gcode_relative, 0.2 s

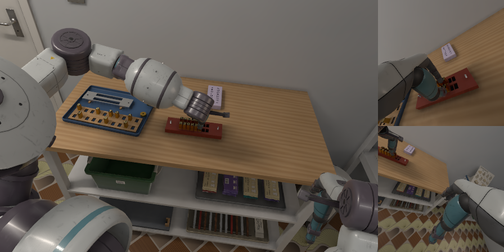R 469 -596 237, 0 0 -100, 100 0 0, 119, tips 21 -13 152, 30 130 154, 6 130 155. L 798 -147 72, 13 4 -99, -90 -42 -13, 7, tips 22 -39 153, 23 -78 155, 9 -55 79. Base. Camera 20 -418 831, 67 27 -69, 43 -90 6

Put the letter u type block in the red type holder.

T2 G91 G1 X-6.5 Y16.5 Z11.0 A0.0 B0.0 C0.0 S6.2
T2 M100 (thumb) -1.1 -0.2 -0.1
T2 M100 (middle) 0.0 1.1 9.0
